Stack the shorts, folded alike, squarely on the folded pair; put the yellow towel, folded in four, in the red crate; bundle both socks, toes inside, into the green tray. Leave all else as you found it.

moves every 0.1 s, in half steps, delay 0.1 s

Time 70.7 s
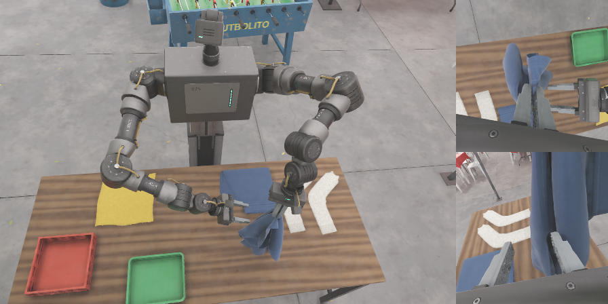C555 R543771367588547504505500400055e424717379 L560730349485596477404491526005e603649418

R522506483
R515502491
R506500496
hold
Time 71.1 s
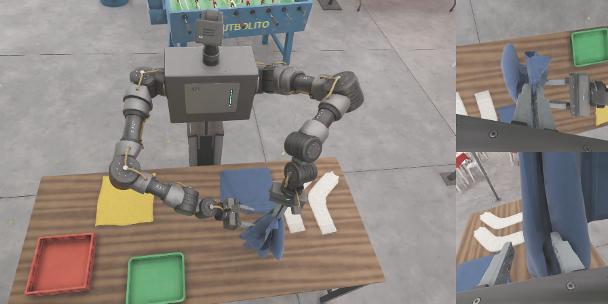C555 R548772363588547504504500400055e429718379 L560731349485596477404491526005e603649418

hold
hold
hold
hold
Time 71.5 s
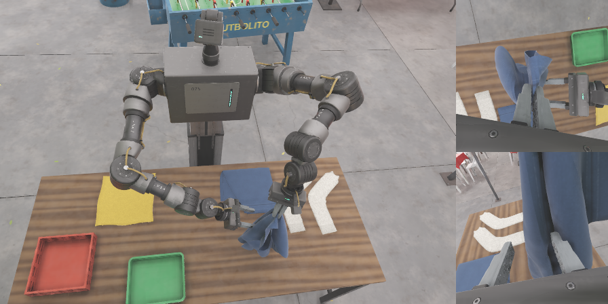C555 R548772363588547504504500400055e430718379 L560730349485596477404491526005e603649418

hold
hold
hold
hold
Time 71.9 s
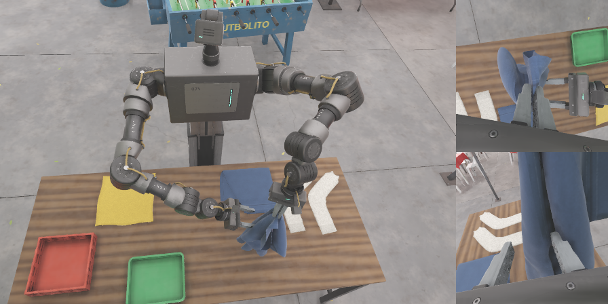C555 R548772363588547504504500400055e430718379 L560730349485596477404491526005e603649418

hold
hold
hold
hold
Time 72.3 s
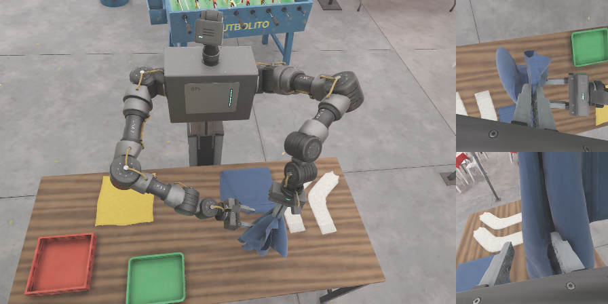C555 R548772363588547504504500400055e430718379 L560730349485596477404491526005e603649418

hold
hold
hold
hold
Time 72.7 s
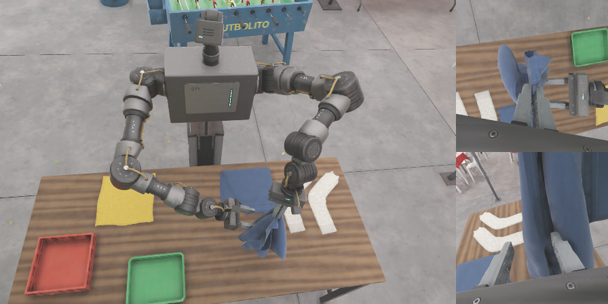C555 R548772363588547504504500400055e430718379 L560730349485596477404491526005e603649418

hold
hold
hold
hold
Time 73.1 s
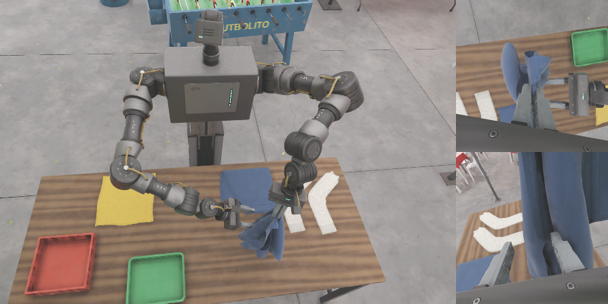C555 R548772363588547504504500400055e430718379 L560730349485596477404491526005e603649418

hold
hold
hold
hold
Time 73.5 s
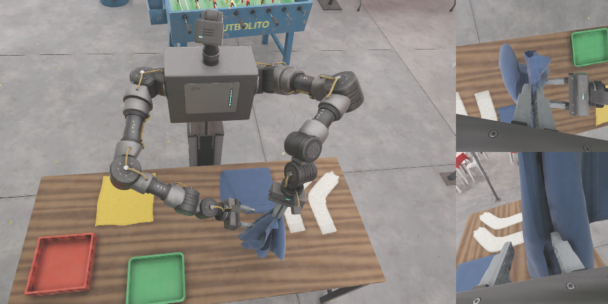C555 R548772363588547504504500400055e430718379 L560730349485596477404491526005e603649418

hold
hold
hold
hold
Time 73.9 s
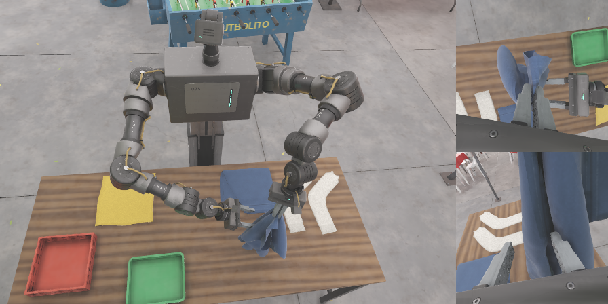C555 R548772363588547504504500400055e430718379 L560730349485596477404491526005e603649418

hold
hold
hold
hold
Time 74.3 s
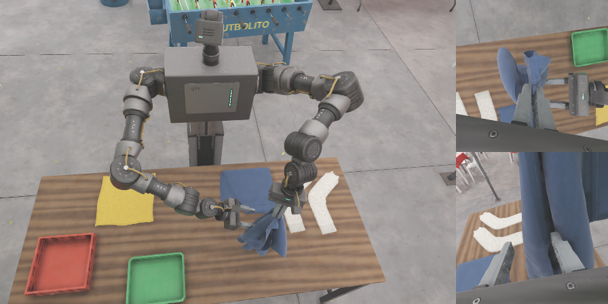C555 R548772363588547504504500400055e430718379 L560730349485596477404491526005e603649418

hold
hold
hold
hold
hold
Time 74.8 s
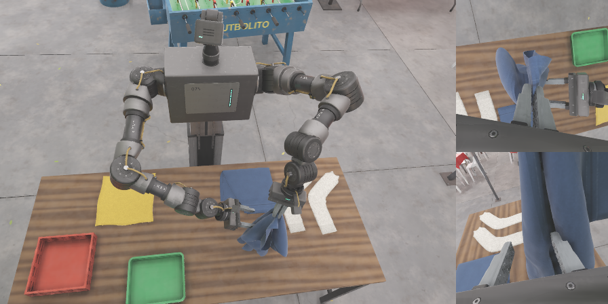C555 R548772363588547504504500400055e430718379 L560730349485596477404491526005e603649418

hold
hold
hold
hold
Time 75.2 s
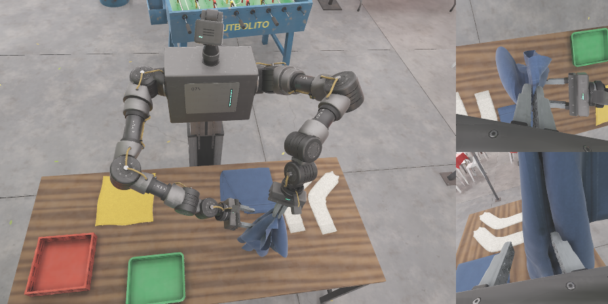C555 R548772363588547504504500400055e430718379 L560730349485596477404491526005e603649418

hold
hold
hold
hold
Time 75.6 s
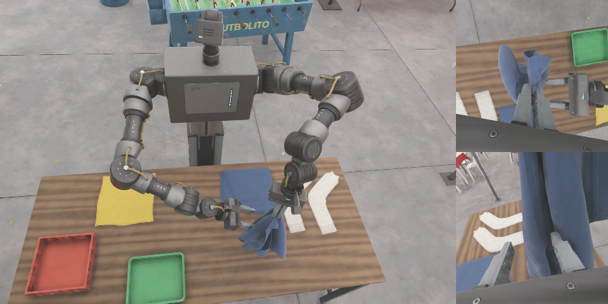C555 R548772363588547504504500400055e430718379 L560730349485596477404491526005e603649418

hold
hold
hold
hold
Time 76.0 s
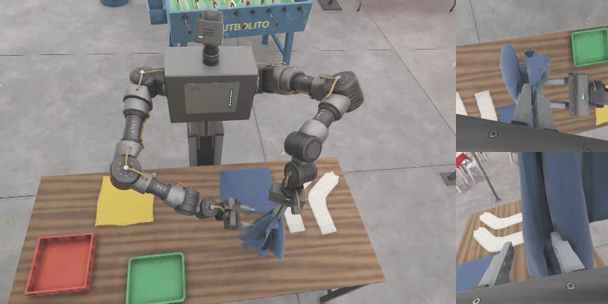C555 R548772363588547504504500400055e430718379 L560730349485596477404491526005e603649418

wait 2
R500500500
R503500499500498500500
R504500500499496497505
R510500498499492497500
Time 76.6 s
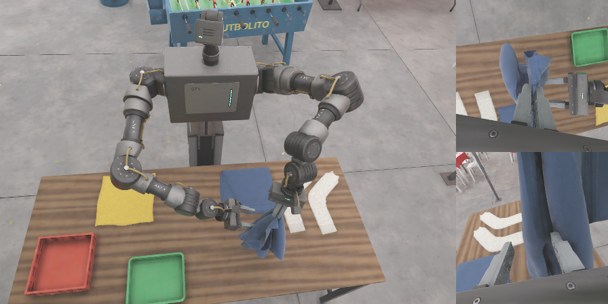C555 R549772363588547505505500400055e430718379 L560730349485596477404491526005e603649418

R512502497500490496508
R517502496500488496500
R522502499501486494500
R526500500502486494500
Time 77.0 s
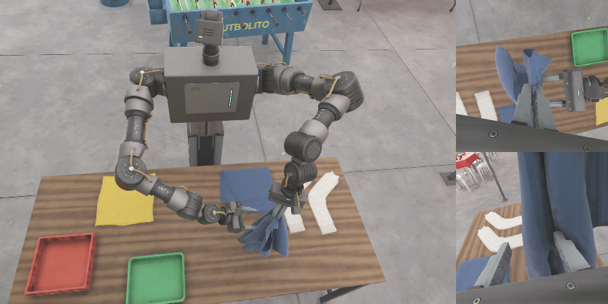C555 R552773362589544512513499401063e434719379 L560730349485596477404491526005e603649418

R525500502502488496500
R521500502499492497500
R514500504499496497500
R506500502501498498500
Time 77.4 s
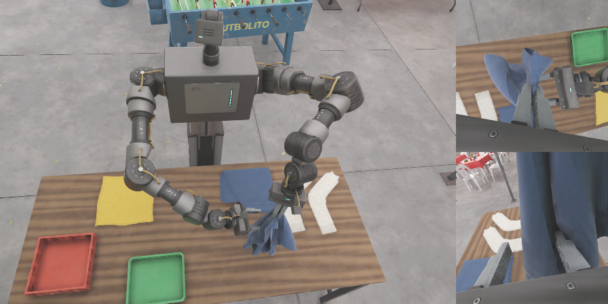C555 R556773362589541519520500402063e441721380 L560731349485596477404491526005e603649418

hold
hold
hold
hold
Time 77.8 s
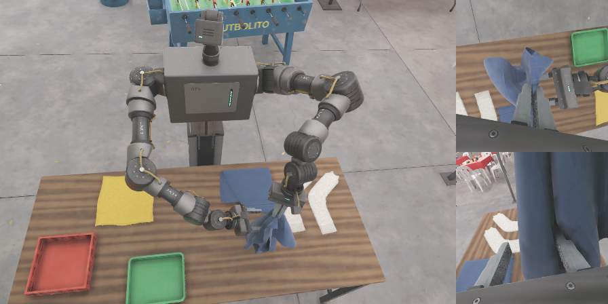C555 R557773362589541520521500402063e442721380 L560730349485596477404491526005e603649418

hold
hold
hold
hold
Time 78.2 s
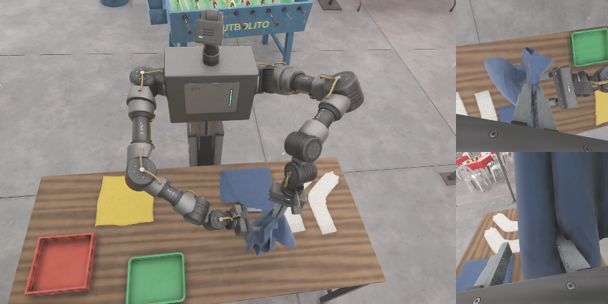C555 R557773362589541519521500402063e442721380 L560730349485596477404491526005e603649418

hold
hold
hold
hold
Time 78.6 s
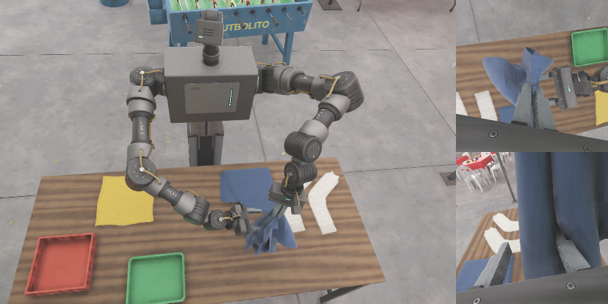C555 R557773362589541519521500402063e442721380 L560730349485596477404491526005e603649418

hold
hold
hold
hold
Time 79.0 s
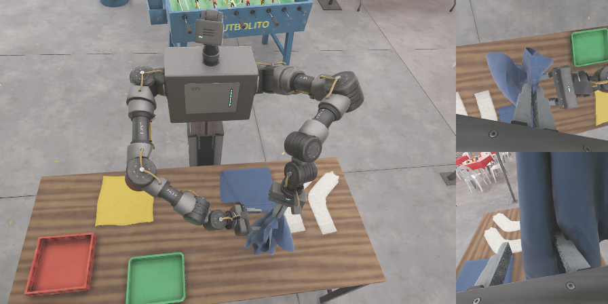C555 R557773362589541519521500402063e442721380 L560730349485596477404491526005e603649418

hold
hold
hold
hold
